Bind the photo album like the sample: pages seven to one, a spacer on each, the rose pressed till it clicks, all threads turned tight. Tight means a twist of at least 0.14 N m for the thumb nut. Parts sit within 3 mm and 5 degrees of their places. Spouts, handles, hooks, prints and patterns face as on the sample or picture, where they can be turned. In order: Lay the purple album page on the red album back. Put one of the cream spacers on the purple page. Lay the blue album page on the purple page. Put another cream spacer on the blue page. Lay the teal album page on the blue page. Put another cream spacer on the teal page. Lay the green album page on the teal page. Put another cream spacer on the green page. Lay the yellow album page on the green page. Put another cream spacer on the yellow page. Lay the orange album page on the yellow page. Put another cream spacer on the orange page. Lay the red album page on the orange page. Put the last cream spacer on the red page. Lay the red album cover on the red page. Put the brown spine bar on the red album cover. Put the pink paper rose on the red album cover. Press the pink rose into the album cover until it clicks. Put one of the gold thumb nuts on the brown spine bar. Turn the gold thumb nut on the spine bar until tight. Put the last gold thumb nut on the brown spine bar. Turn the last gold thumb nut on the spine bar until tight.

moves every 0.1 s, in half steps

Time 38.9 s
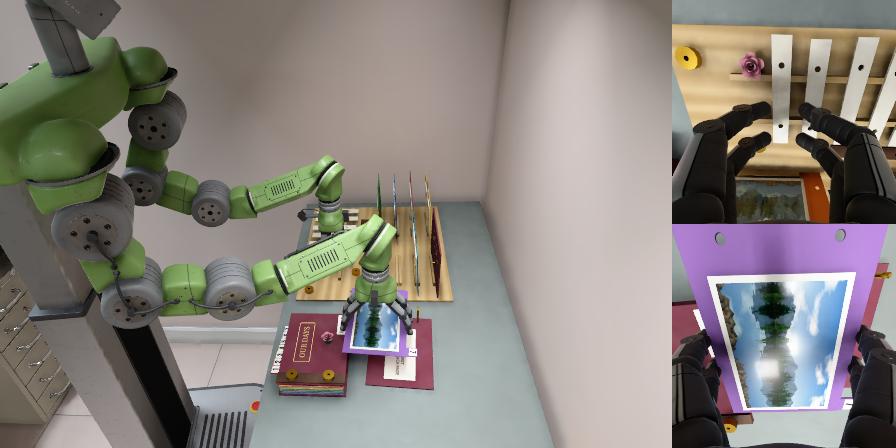C535 R513710445500600500599500486126t518424644i518576645m482576645r482423645e439656422 L487712517500600500509500600026t518522646i518479646m482479646r482521646e411661509

L501498498
R499498497
hold
hold
hold
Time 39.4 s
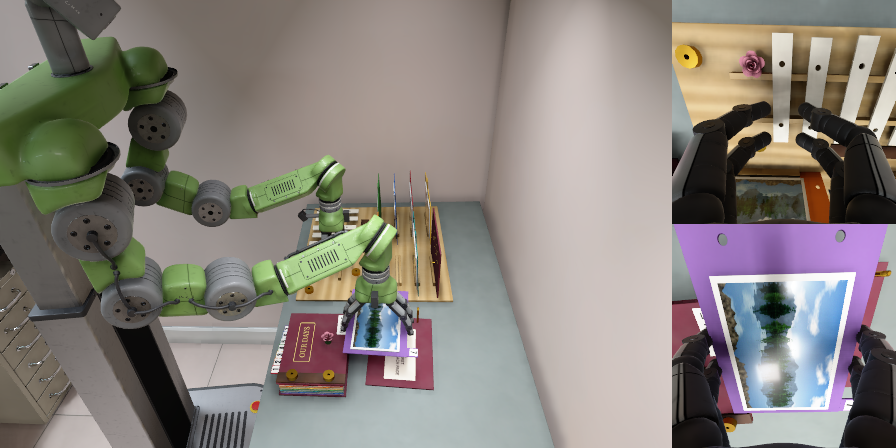C535 R513710445500600500599500486126t518424645i518577645m482577645r482424645e440656422 L488712517500600500509500600026t518522646i518479646m482479646r482521646e412661509

R509498493
R522498485
R535500479498500499500
R542504473
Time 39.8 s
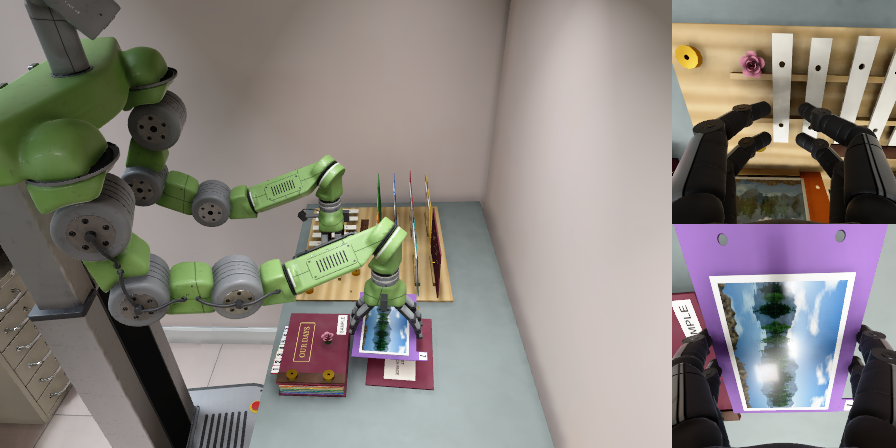C535 R519711441500600499599500486126t518424645i518577645m482577645r482424645e444655421 L488712517500600500509500600026t518522646i518479646m482479646r482521646e412661509

R542506473498500499500
R534506476 L496500499
R521504484 L494502498
R506504494 L490504499
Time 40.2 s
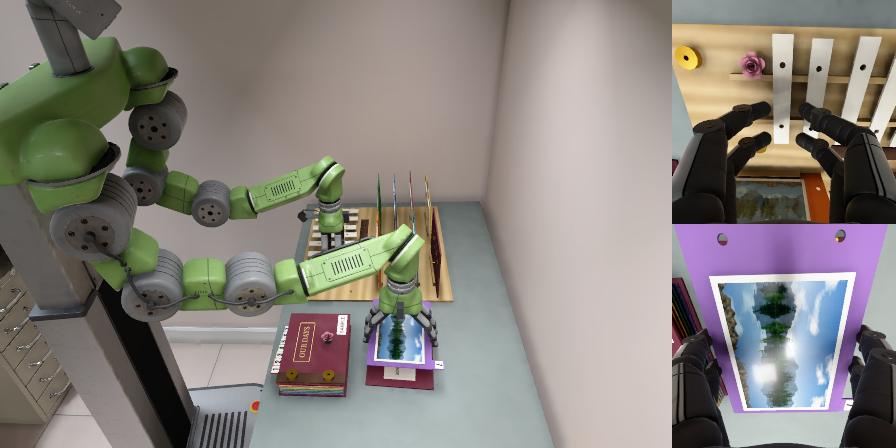C535 R526713437499600499599500486126t518424645i518577645m482577645r482424645e450653421 L487712517500600500509500600026t518522646i518479646m482479646r482521646e411661509

R501504498 L488510498
R498504499 L486514497
R498506499 L486518497
R498510499 L488520498
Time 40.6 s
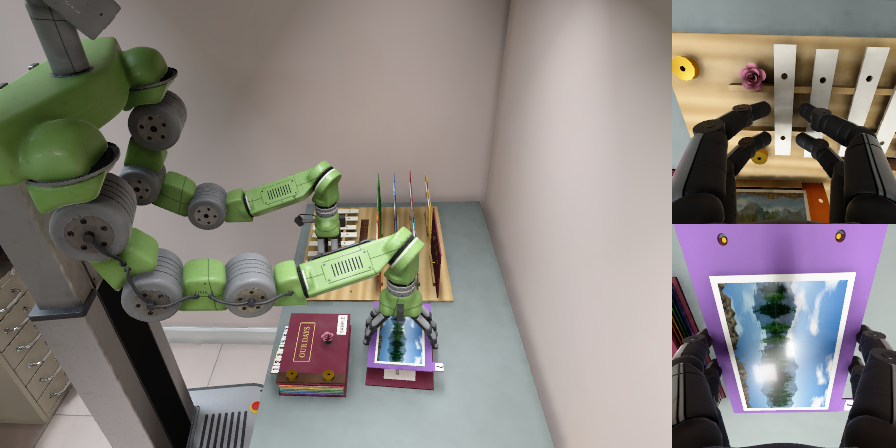C535 R526714437500600499599500486126t518424645i518577645m482577645r482424645e450653421 L485716517500600500509500600026t518522646i518479646m482479646r482521646e409663509

R498512499 L490518499
R498518499 L494514498
R498528499500500500500 L498510499
R498536499 L498506499
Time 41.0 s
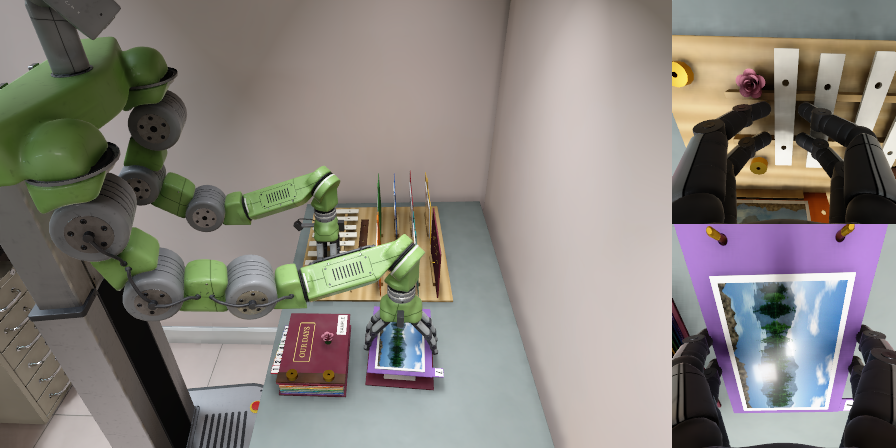C535 R526720437499600499599500486126t518424645i518577645m482577645r482424645e450654421 L484719517500600500509500600026t518522646i518479646m482479646r482521646e407664509

R498530499
R498520499
R498510499
hold
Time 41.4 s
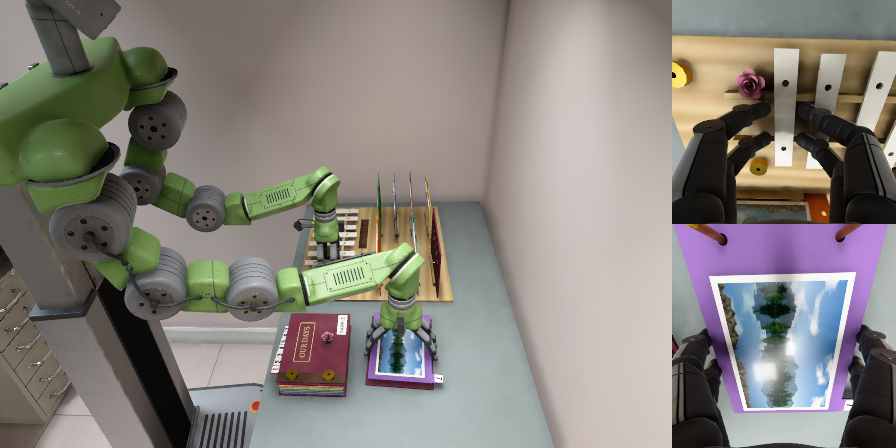C535 R526724437500600499599500486126t518424645i518577645m482577645r482424645e451656421 L484719517500600500509500600026t518522646i518479646m482479646r482521646e407664509

hold
Rt500510503i500485505m500485505r500517505 Lt500498500i500502500m500502500r500498500
Rt500503501i500495502m500495502r500506502 Lt500496500i500504500m500504500r500496500
Rt500499500i500501500m500501500r500499500 Lt500496500
Rt500499500i500501499m500501499r500499499 Lt500496500i500504500m500504500r500496500
Rt500498500i500501499m500501499r500498499 Lt500496500i500504500m500504500r500496500
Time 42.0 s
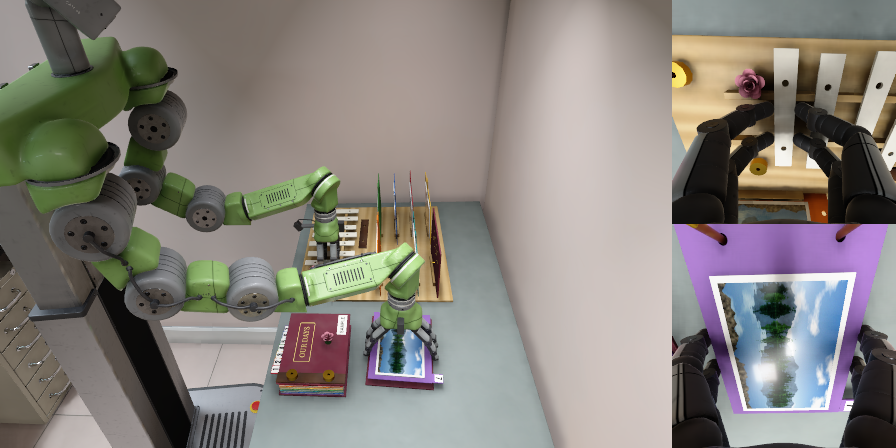C535 R526724437500600499599500486126t518422644i518579644m482579644r482422644e451656421 L484719517500600500509500600019t518517646i518482646m482482646r482518646e407664509

Rt500498499i500502499m500502499r500498499 Lt500496500i500504500m500504500r500496500
Rt500494496i500506497m500505497r500495497 Lt500498500i500501500m500505500r500496500
Rt500489492i500511492m500511492r500489492 L498500499t500498499i500503499m500503499r500497499
Rt500491494i500508494m500508494r500492494 Lt500495498i500508497m500508497r500492497
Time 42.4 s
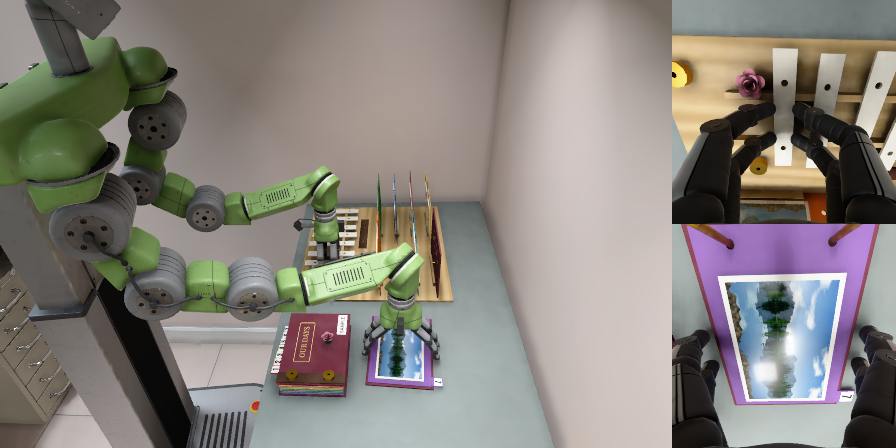C535 R526724437500600499599500486126t518416641i518584641m482583641r482417641e451656421 L484719517500600500509500600015t518515647i518484647m482485647r482516647e407664509

Rt500495497i500504497m500505497
hold
Rt500501500 Lt500496499i500507498m500507498r500493498
Lt500497499m500507497r500492497
hold
R498498499
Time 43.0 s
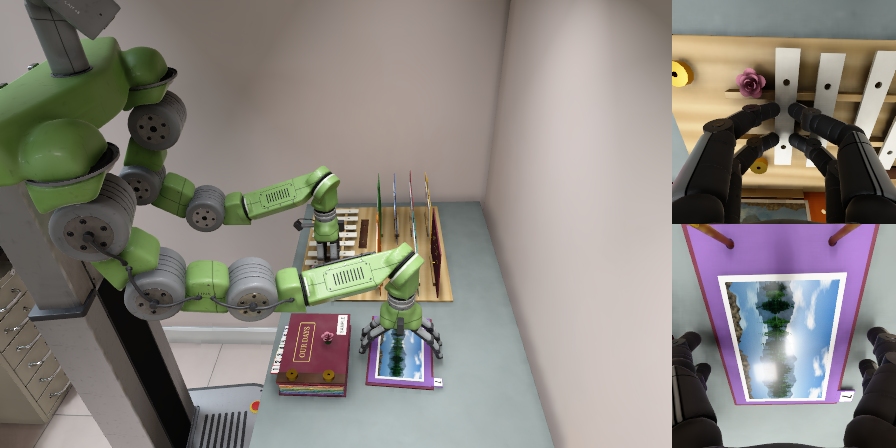C535 R526724437500600499599500486126t518412637i518588638m482588638r482412637e451656421 L484719517500600500509500600007t518511645i518488645m482488646r482513646e407664509

R498492499
R497484501
R497472501 L497496501
R498460499 L498488499
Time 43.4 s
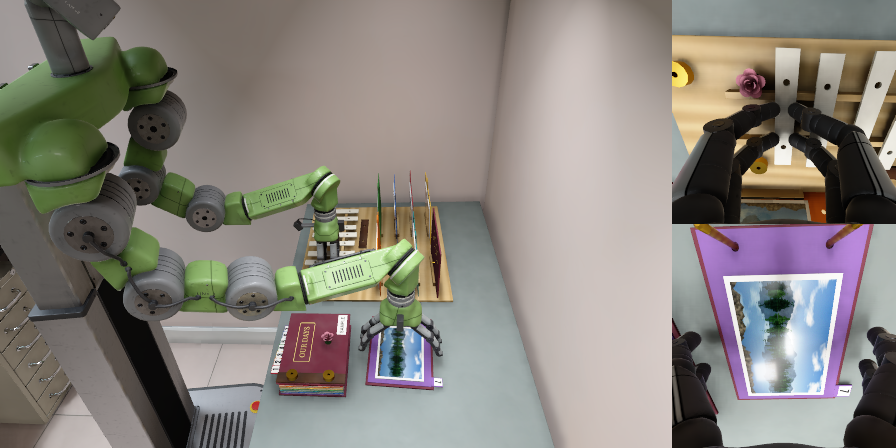C535 R526721437500600499599500486126t518412637i518588638m482588638r482412637e450655421 L484719517500600500509500600007t518511645i518488645m482488645r482513646e407664509

R495450496e501492498 L504474495
R491448490e497494497 L507462488
R483452477 L509454474
R473458463 L511454457
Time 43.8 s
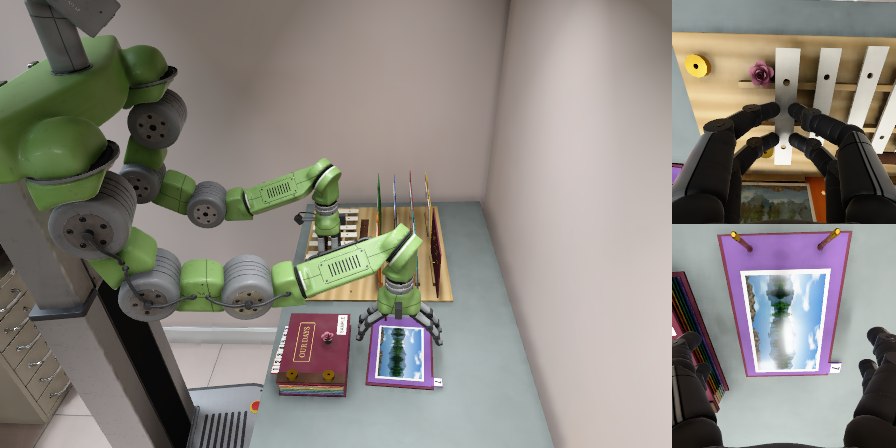C535 R524710435500600499599499486126t518412637i518588638m482588638r482412637e448654419 L485712514500600500509500600007t518511645i518488645m482488645r482513646e409661509

R459472447 L512462438
R452478434 L511470421500502500500
R444484425 L507484409
R441488421502500501500 L507494403500502500500
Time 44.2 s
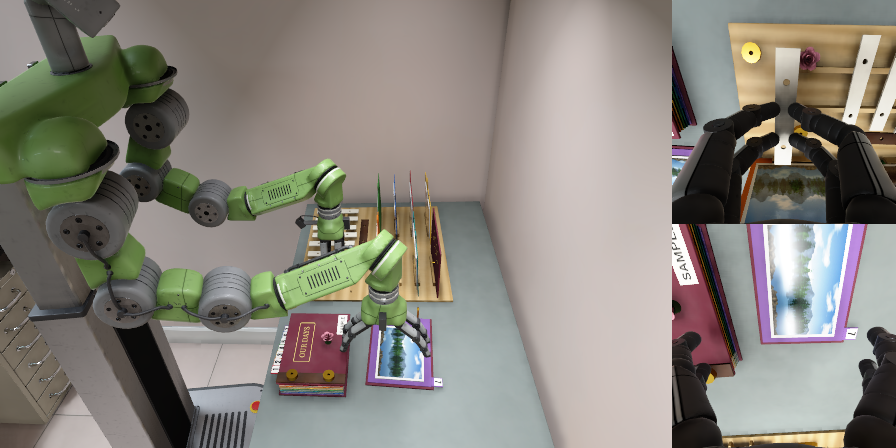C535 R514704421501600499599499486126t518412637i518588638m482588638r482412637e438656413 L488705497500600500510500600007t518511645i518488645m482488645r482513646e413659505

R440488423 L516500404
R442488424 L531500409498502499500
R450490433 L546500419498502499500
R460492445 L558498427498502499500
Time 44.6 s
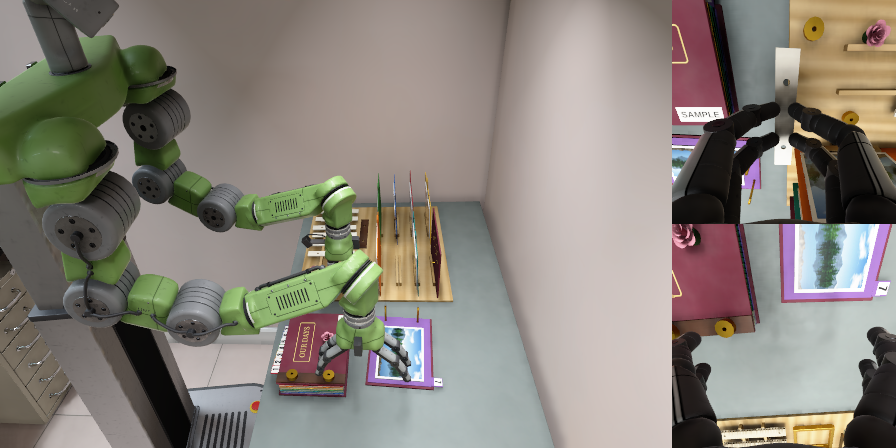C535 R502702405501600500599499486126t518412637i518588638m482588638r482412637e427658408 L494705477500600501511499599007t518511645i518488645m482488645r482513646e422658499

R471496462 L572498437498502499500
R479498475 L580498442499502497500
R489496490 L584498445499502497500
R494498498 L582498449
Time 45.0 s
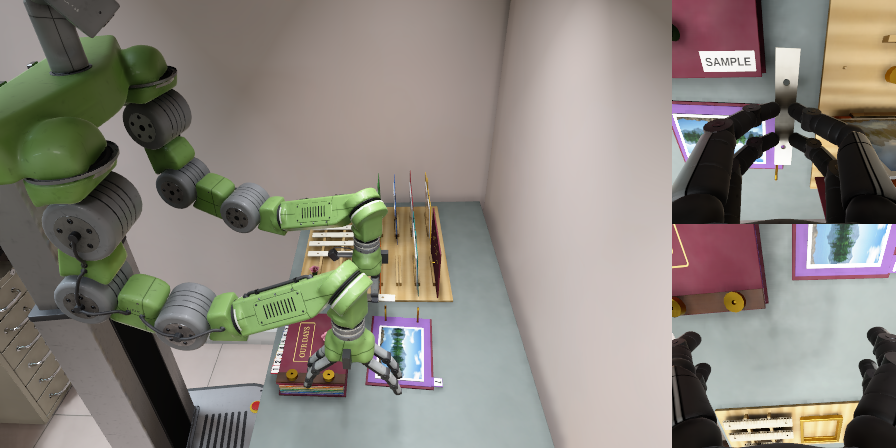C535 R498701399500600500599500486126t518412637i518588638m482588638r482412637e423658406 L511706463499600501513499599007t518511645i518488645m482488645r482513646e440653490

L576496455499502497500
L562496463
L544498473497502497500
R497498501 L529498485
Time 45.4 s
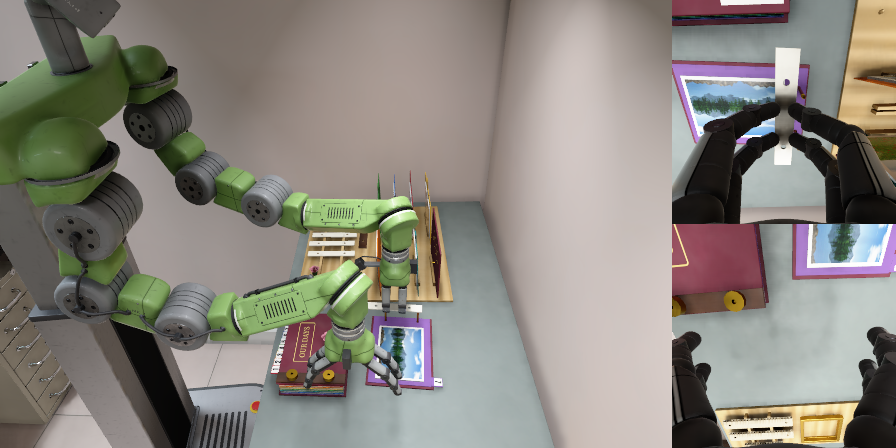C535 R498701399500600500599500486126t518412637i518588638m482588638r482412637e423658407 L525705454499600501514499599007t518511645i518488645m482488645r482513646e454645483

L515498495
hold
hold
hold
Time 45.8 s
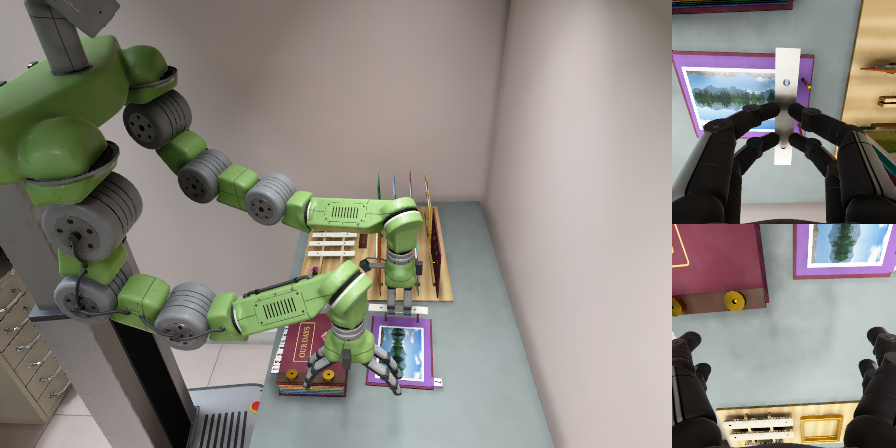C535 R498701399500600500599500486126t518412637i518588638m482588638r482412637e423658406 L527705453500600500514500599007t518511645i518488645m482488645r482513646e455643483

hold
hold
L497498503
R499498504 L496498505
hold
